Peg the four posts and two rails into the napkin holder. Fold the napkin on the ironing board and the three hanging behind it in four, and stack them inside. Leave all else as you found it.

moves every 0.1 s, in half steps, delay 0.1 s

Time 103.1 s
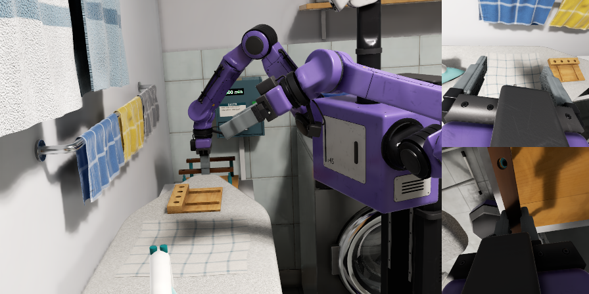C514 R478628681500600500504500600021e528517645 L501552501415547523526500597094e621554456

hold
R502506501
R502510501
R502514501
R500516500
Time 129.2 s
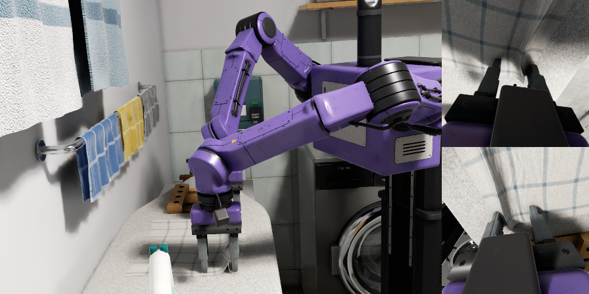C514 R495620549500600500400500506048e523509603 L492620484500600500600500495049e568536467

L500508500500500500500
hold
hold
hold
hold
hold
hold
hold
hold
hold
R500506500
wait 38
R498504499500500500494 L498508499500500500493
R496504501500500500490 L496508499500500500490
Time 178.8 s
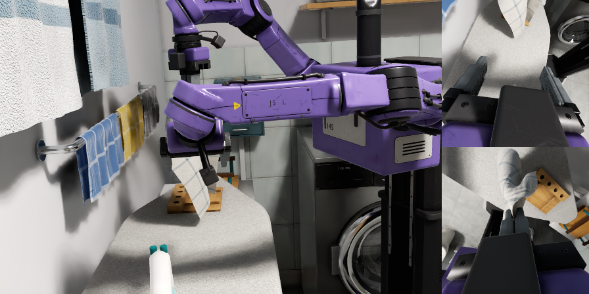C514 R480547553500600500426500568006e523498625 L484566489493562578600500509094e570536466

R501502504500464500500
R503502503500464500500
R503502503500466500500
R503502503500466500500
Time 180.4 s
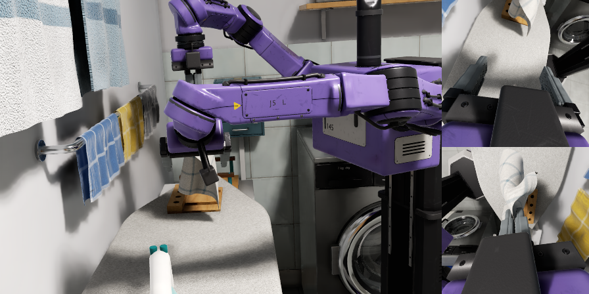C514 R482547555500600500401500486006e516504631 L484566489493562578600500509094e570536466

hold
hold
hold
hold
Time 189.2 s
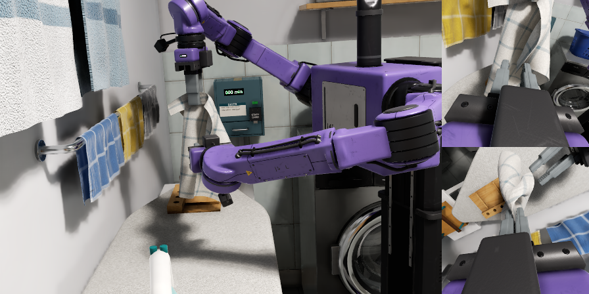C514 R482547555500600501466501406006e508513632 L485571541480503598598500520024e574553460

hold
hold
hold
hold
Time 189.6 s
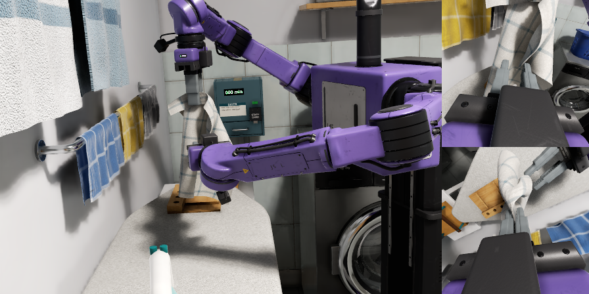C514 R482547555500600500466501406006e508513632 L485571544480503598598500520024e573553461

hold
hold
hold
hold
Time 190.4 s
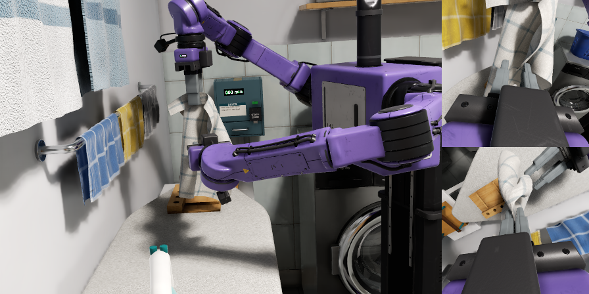C514 R482547555500600500466501406006e508513632 L485571544480503598598500520024e573553461

hold
L500504500500500500518
L503506497
L504506495
L505506491
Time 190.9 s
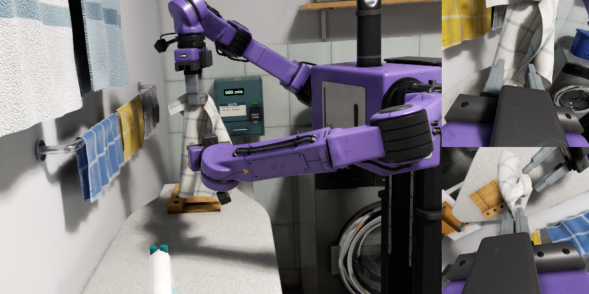C514 R482547555500600500466501406006e508513632 L485571544480503598598500520042e573553461

L503508491
L503508491
L503508492
L502506494
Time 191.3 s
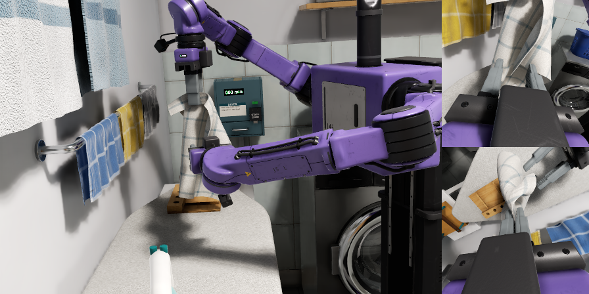C514 R482547555500600500466501406006e508513632 L485572542480503598598500520042e574553460

hold
hold
hold
hold
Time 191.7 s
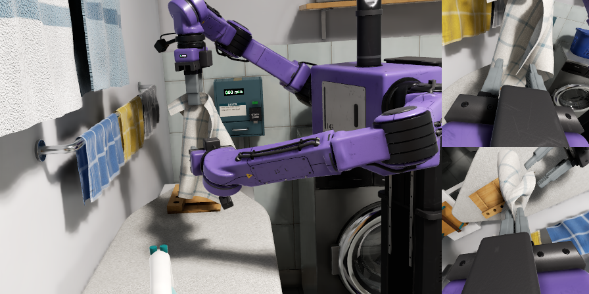C514 R482547555500600500466501406006e508513632 L486573541480503598598500520042e574553460

hold
hold
hold
hold
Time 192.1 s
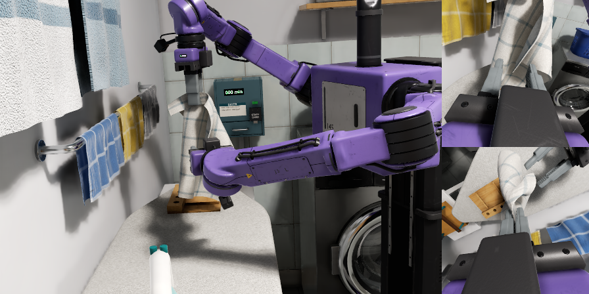C514 R482547555500600500466501406006e508513632 L486573541480503598598500521042e574553460

hold
hold
hold
hold
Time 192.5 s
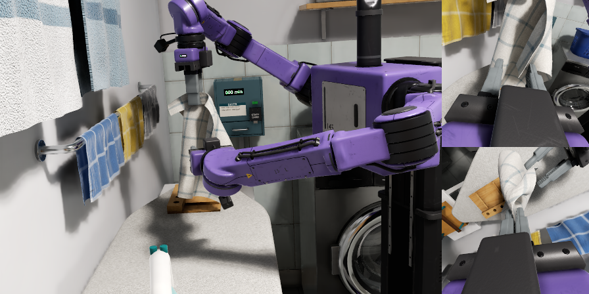C514 R482547555500600500466501406006e508513632 L486573541480503598598500520042e574553460

hold
hold
hold
hold
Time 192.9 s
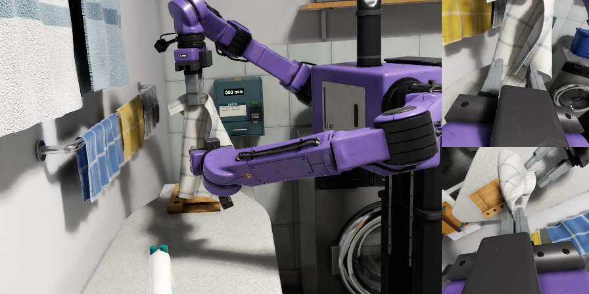C514 R482547555500600500466501406006e508513632 L486573542480503598598500520042e574553460

hold
hold
hold
hold
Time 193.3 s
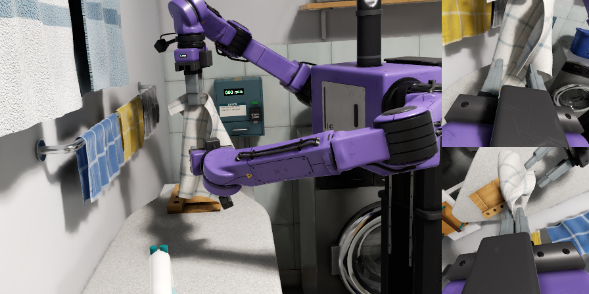C514 R482547555500600500466501406006e508513632 L486573542480503598598500520042e574553460

hold
hold
hold
hold
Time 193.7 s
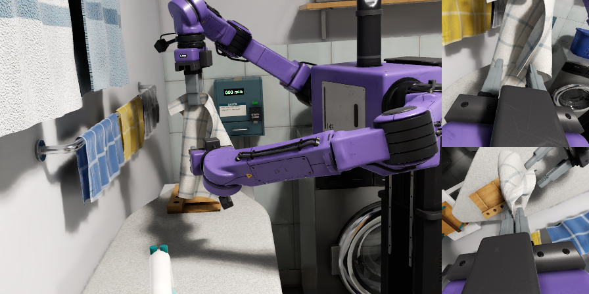C514 R482547555500600500466501406006e508513632 L486573542480503598598500520042e574553460

hold
hold
hold
hold
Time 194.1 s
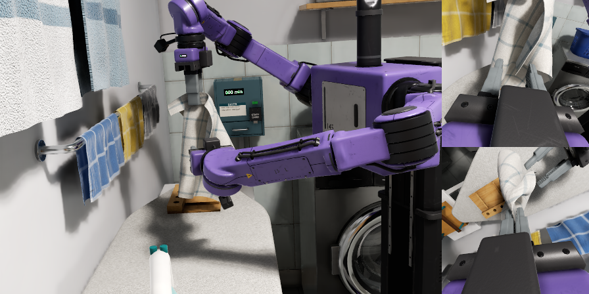C514 R482547555500600500466501406006e508513632 L486573542480503598598500520042e574553460

hold
hold
hold
hold
L499500508
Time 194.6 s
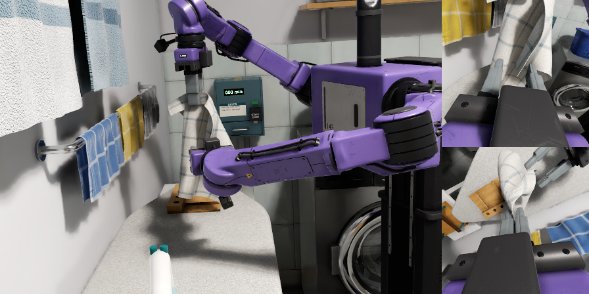C514 R482547555500600500466501406006e508513632 L486573542480503598598500520042e574553460

L497500514
L497498520
L495498520
hold
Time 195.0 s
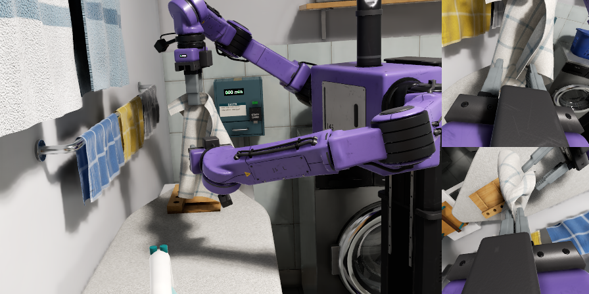C514 R482547555500600500466501406006e508513632 L485573544480503598598500521042e573553461

hold
hold
L502502501500500500460
L502502501500500500460
L501502503500500500460
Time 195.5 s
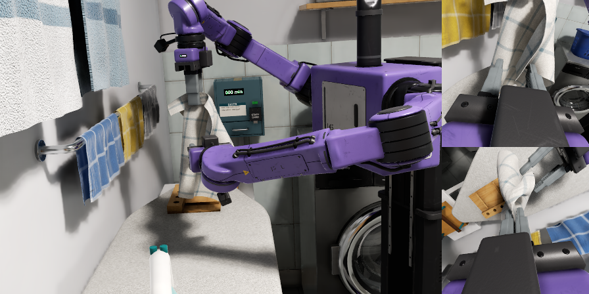C514 R482547555500600500466501406006e508513632 L485572545480503598598500520042e573553461

L500502500500500500487
hold
L500502500
hold
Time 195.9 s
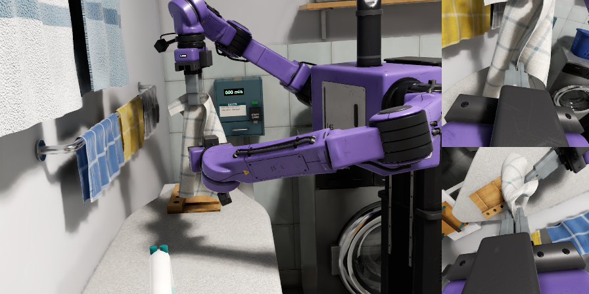C514 R482547555500600500466501406006e508513632 L485572545480503598598500520002e573553461

hold
hold
hold
hold
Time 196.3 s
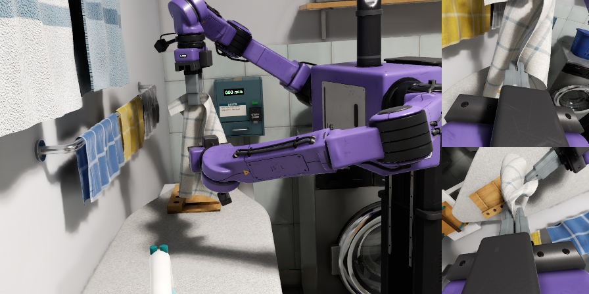C514 R482547555500600500466501406006e508513632 L485572545480503598598500520002e573553461

hold
hold
hold
hold
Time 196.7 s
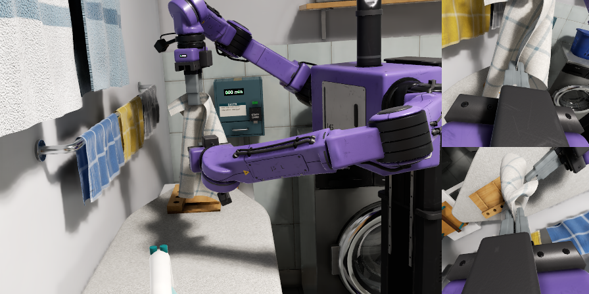C514 R482547555500600500466501406006e508513632 L485572545480503598598500520002e573553461

hold
hold
hold
hold
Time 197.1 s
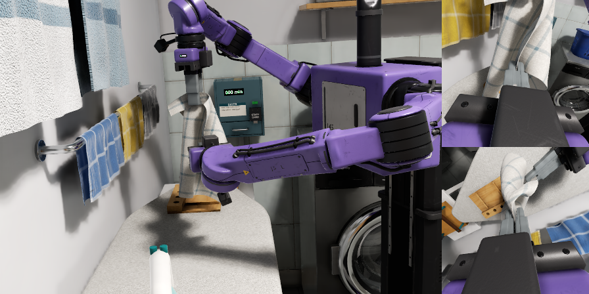C514 R482547555500600500466501406006e508513632 L485572545480503598598500520002e573553461

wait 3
L501502498498500499500
R502502501500510500500 L500496487488502498500
R504502501500522500500 L502490477476504496500
R506502502500530500500 L502484471466506495500
R508502503499532502500 L504486470464506494500
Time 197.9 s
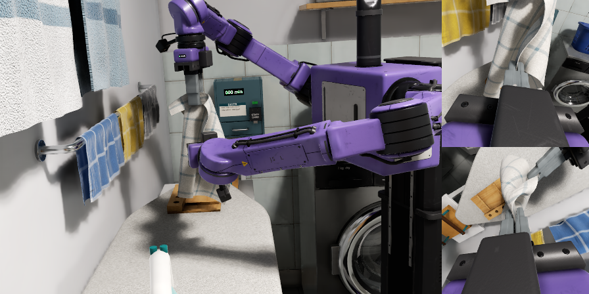C514 R482547555500600500461501408006e509512633 L485571543481510598598500519002e573550461

R508502503499532502500e507490505 L503486467464506494500
R506502502500534500500e505492504 L503486467464506494500
R506502502500532500500 L501484466464508494500
R504502499500532500500 L501484466464508494500
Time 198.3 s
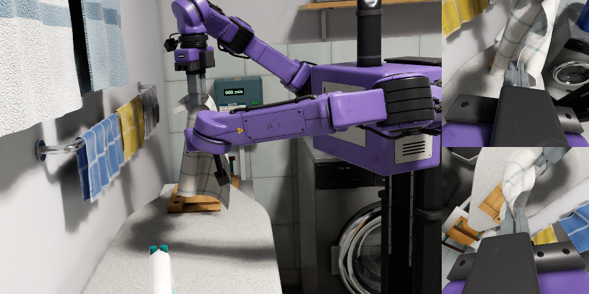C514 R484547556500600500440500420006e510511633 L486568536486535593599500515002e574539462

R506502500500532500500 L502482469461508495500
R506502502500532500500 L504476472459508496500
R508500503500532500500 L505474474456508498500
R506502502500532500500 L505472474456508498500
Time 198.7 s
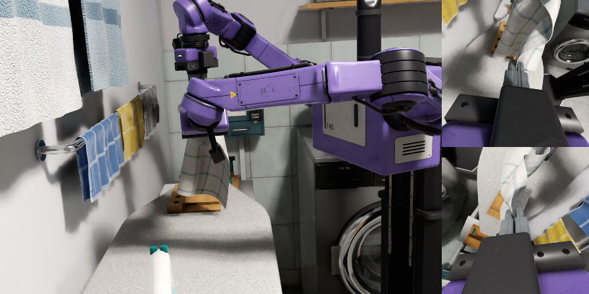C514 R485548556500600500425500434006e511508634 L486564531492557582599500510002e573530466

R506502502500532500500 L503474473456508498500
R506502500500532500500 L503474473456508498500
R506502500500532500500 L504472472456508498500
R506500500500532500500 L504470472457508496500
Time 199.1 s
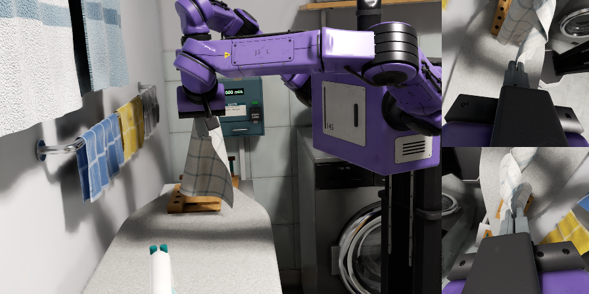C514 R486548556500600500413500450006e514506634 L487559526496577564600501505002e571520472

R506502502500532500500e508492503 L503472478461508497500
R506502502498532499500 L501474484465506498500
R506502502498532499500 L500476487468506501500
R506502502500532500500 L500474487470506500500
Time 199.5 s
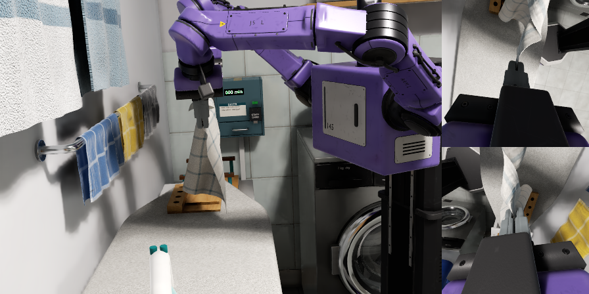C514 R487547556500600500405500469006e515504634 L487553521500590543600500501002e569512480

R508502501500532500500 L503474486470506500500
R508502501500532500500 L503476484470506500500
R506502502500532500500 L503474486470506502500
R506500502500530500500 L502476488470506500500
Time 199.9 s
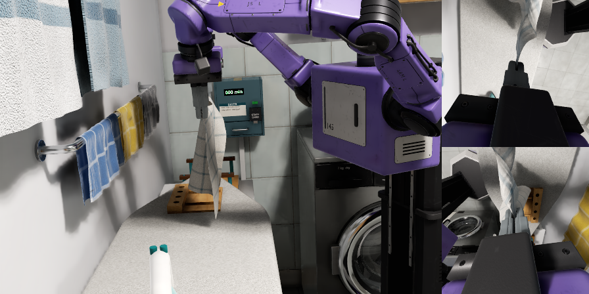C514 R488548556500600500401500489006e518501635 L487548519501597525600500497002e568507487

R504502501500520500500 L501482492
R502502501
L500500500497500501500
hold
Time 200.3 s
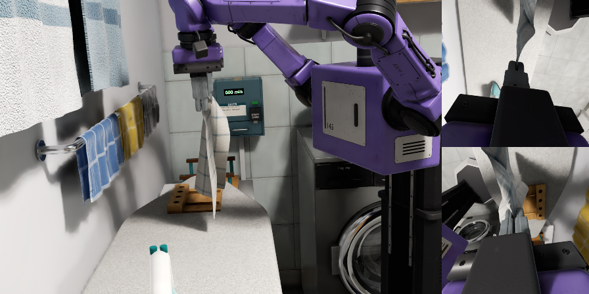C514 R488547557500600500400500501006e519500634 L487545518501599515600500495002e568504491

hold
hold
hold
hold
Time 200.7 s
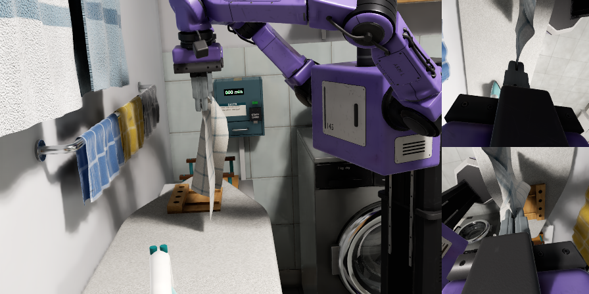C514 R488547556500600500400500501006e519500634 L487545517501599514600500495002e568504492

L501504498
hold
hold
hold
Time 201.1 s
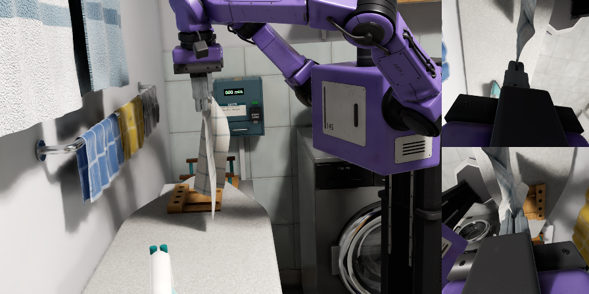C514 R488547556500600500400500501006e519500634 L487545517501599514600500495002e568504491

hold
hold
hold
hold
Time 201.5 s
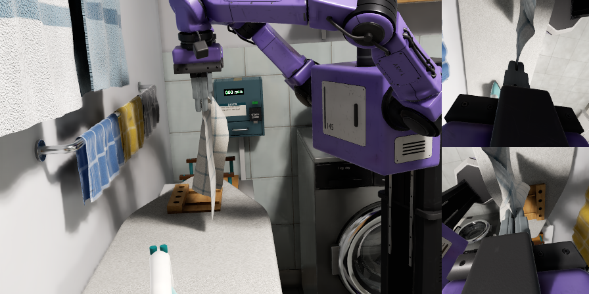C514 R488547556500600500400500501006e519500634 L487545517501599514600500495002e568504491

hold
hold
hold
hold
hold
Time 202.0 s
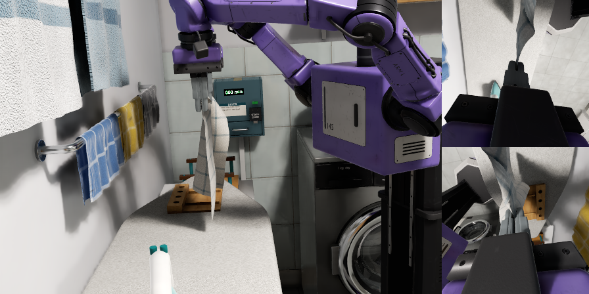C514 R488547556500600500400500501006e519500634 L487545517501599514600500495002e568504491

hold
hold
R500502500500502500534
hold
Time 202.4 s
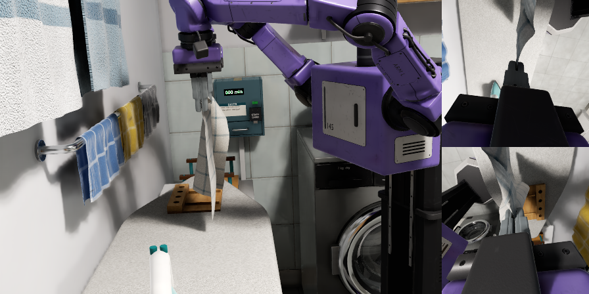C514 R488547556500600500400500501008e519500634 L487545517501599514600500495002e568504491

hold
hold
hold
hold
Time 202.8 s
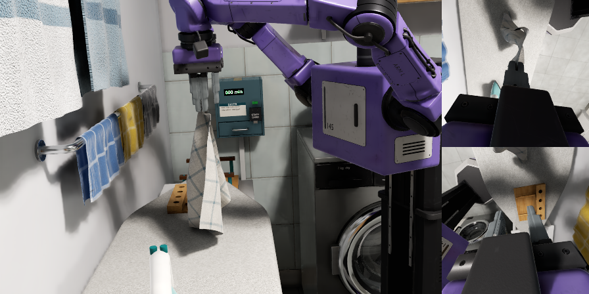C514 R488547556500600500400500502040e519500634 L487545517501599514600500495002e568504491

R502500505498500499500 L500498500
R502494524489504500500 L497490497
R503494539480506502500 L494478492498500499500
R500508536470508502500e491516594 L494472492
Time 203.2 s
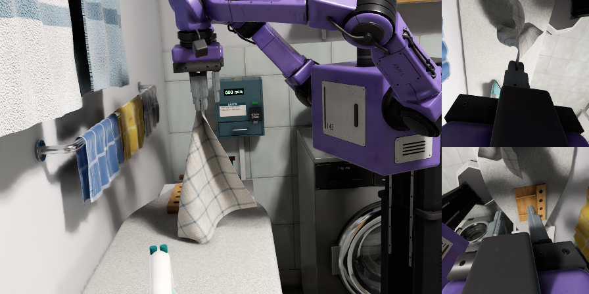C514 R489547558500600496400500503040e520500637 L487544517501599514600500495002e568504492

R500528519465506503500 L494470494496500501500
R497542503461504501500 L493470491
R498544495461502503500 L490472486
R498544495461502503500 L493472485498500499500
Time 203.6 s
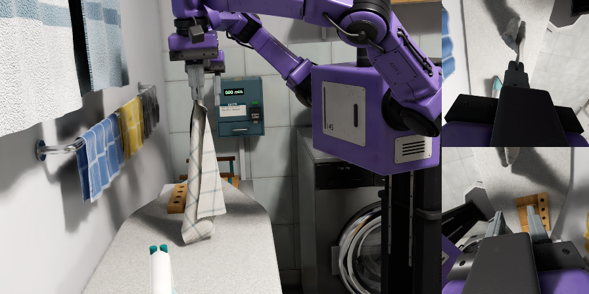C514 R488551562498597474400499507040e517504653 L486538515500599512600500495002e567503495

R497542497463502504500 L494472487
R498540499463504504500 L495470490496500501500
R498540499461504503500 L493470489
R498542499461504503500 L493470489
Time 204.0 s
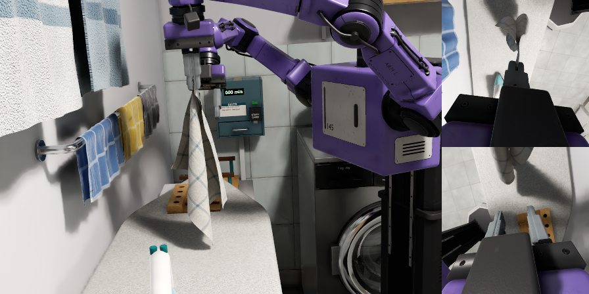C514 R488559561495588452400499509040e515512666 L484532513501599511600500495002e564504498

R496540499461502503500e497564564 L493474489498500499500
R498540499461502503500 L496484492
R497540501461502503500
R497540501461504503500
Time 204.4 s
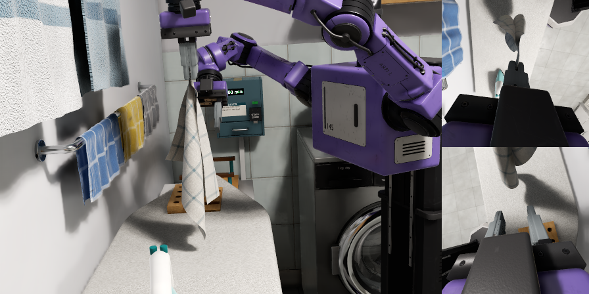C514 R487565561492575434401499510040e515523678 L483528511501600510600500495002e561505502

R498538499463504504500
R498538499463504504500
R499534502465504505500
R499524502476502502500
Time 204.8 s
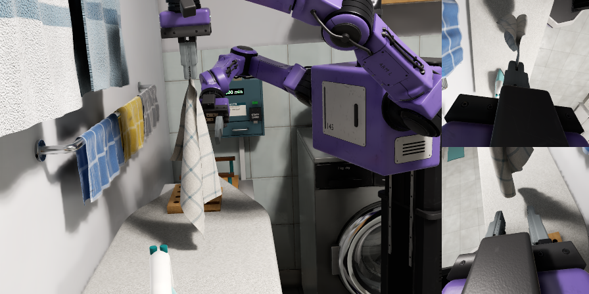C514 R487573561489554417401499513040e516533686 L483527511501600509600500495002e561505503

hold
hold
R501502498500500500500
hold
